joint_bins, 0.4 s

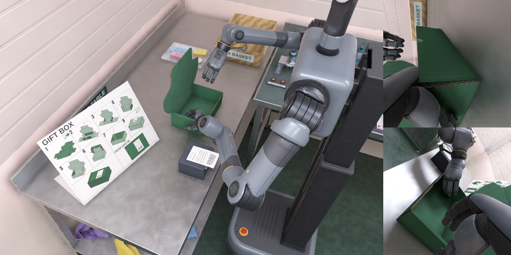R joints 2 53 -9 123 77 -71 -60, 479 -235 137, 27 -2 -96, 6 100 -1, 41, tips 17 18 124, 26 75 125, 6 75 125, -15 76 121. L joints 15 41 -62 109 -4 -28 -18, 505 14 40, 74 2 -67, -2 100 1, 19, tips 16 -28 123, 25 -62 124, 6 -66 124, -14 -66 121. Torso joints 739. Base. Camera 126 924 1099, 25 -63 -74, -93 -37 0

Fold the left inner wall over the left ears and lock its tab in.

97 114 117 146 63 182 118 72 128 133 127 128 126 128 128 127 128 128 128 128 128 128 128 128 128 128 128 48 128 128 128 128 128 128 128 128 128 128 128 128 128 128 128 128
